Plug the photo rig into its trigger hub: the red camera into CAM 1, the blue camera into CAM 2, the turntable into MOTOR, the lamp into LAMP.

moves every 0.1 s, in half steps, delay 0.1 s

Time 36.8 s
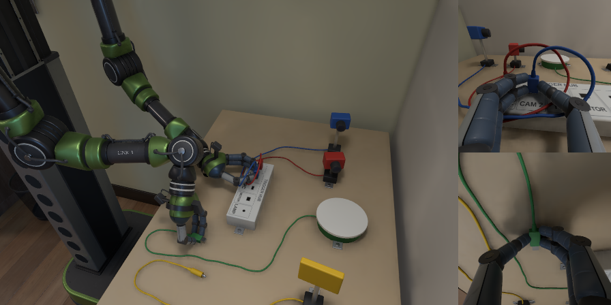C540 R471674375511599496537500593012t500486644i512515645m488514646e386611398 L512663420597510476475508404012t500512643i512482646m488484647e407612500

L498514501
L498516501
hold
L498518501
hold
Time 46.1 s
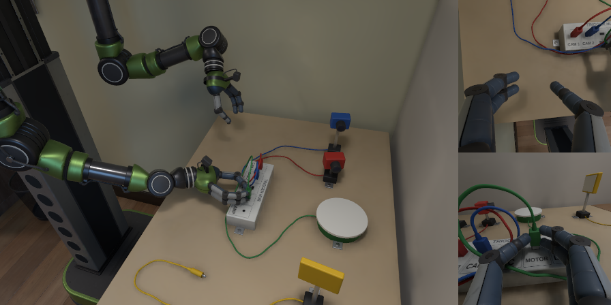C540 R505661400592511462463497407012t500486644i512515646m488515646e372612399 L498643471538590479453500412050t500534646i512467647m488467647e401612503

R498514500t500525487i500480492m500479491
R496514499
R496516499
R496516499
R496518499
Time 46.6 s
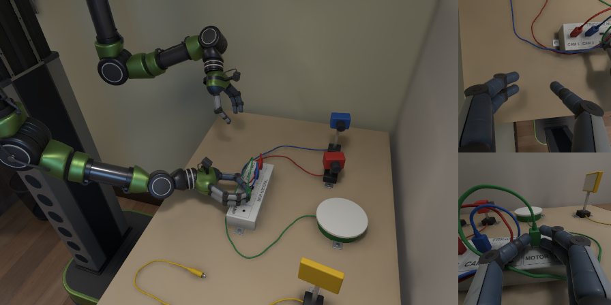C540 R505662400592510462463497407012t500487644i512516646m488515646e373612399 L498643471538590479453500412050t500534646i512467647m488467647e401612503

hold
R499516498
R496514499
R496516499
R496518499
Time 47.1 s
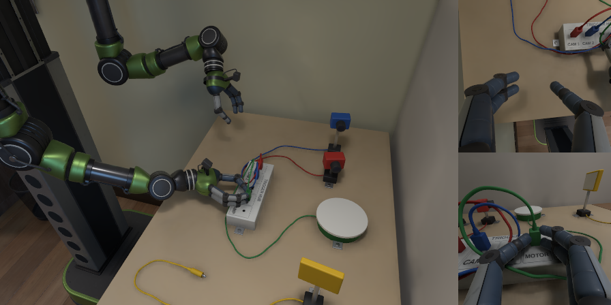C540 R505663400592510462463496407012t500487644i512516646m488515646e374612399 L498643471538590479453500412050t500534646i512467647m488467647e401612503

hold
R497518497
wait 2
R499502498501500502500
R497502497
R497500497
